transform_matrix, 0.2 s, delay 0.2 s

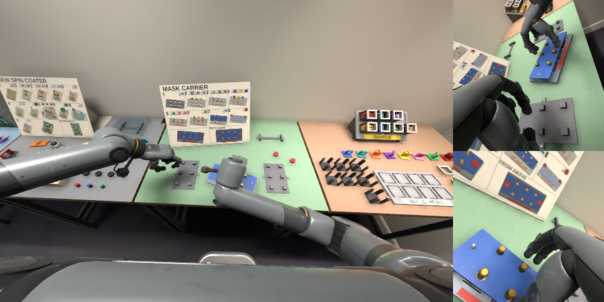R 450 -20 56, 0 0 -100, 96 -29 0, 65, tips 17 5 124, 27 86 125, 6 88 125, -13 40 67. L 442 239 105, 0 0 -100, -49 87 -1, 9, tips 17 -28 108, 26 -64 109, 6 -43 75, -13 -40 66. Base. Camera 126 3 617, 62 2 -78, 3 -100 0
right matrix: 0.293 0.956 0.000 0.450 0.956 -0.293 -0.001 -0.020 -0.001 0.001 -1.000 0.056; gripper: 0.065; thumb: 0.017 0.005 0.124; index: 0.027 0.086 0.125; middle: 0.006 0.088 0.125; ring: -0.013 0.040 0.067
left matrix: -0.874 -0.486 0.005 0.442 -0.486 0.874 -0.003 0.239 -0.003 -0.005 -1.000 0.105; gripper: 0.009; thumb: 0.017 -0.028 0.108; index: 0.026 -0.064 0.109; middle: 0.006 -0.043 0.075; ring: -0.013 -0.040 0.066
base: 0.000 0.000 0.000

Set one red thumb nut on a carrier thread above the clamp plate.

right matrix: -0.083 0.997 0.003 0.449 0.997 0.083 -0.001 -0.092 -0.001 0.003 -1.000 0.098; gripper: 0.041; thumb: 0.017 0.015 0.124; index: 0.027 0.076 0.125; middle: 0.006 0.077 0.125
left matrix: -0.874 -0.485 0.005 0.442 -0.486 0.874 -0.003 0.239 -0.003 -0.005 -1.000 0.106; thumb: 0.017 -0.029 0.107; index: 0.025 -0.064 0.109; middle: 0.006 -0.043 0.074
